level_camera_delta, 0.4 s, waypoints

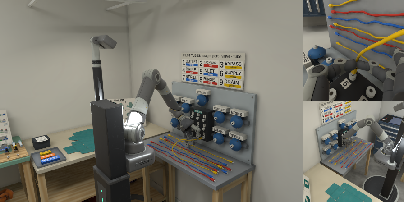R 313 691 1657, 54 71 -44, -42 69 59, 0, tips 0 -5 158, 30 94 176, 0 16 160, -30 94 176. Base. Camera 810, -1 23 97, 100 4 0

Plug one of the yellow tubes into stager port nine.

R512504503500500500501t500512491i500500500m500481489r500500500 B500500500
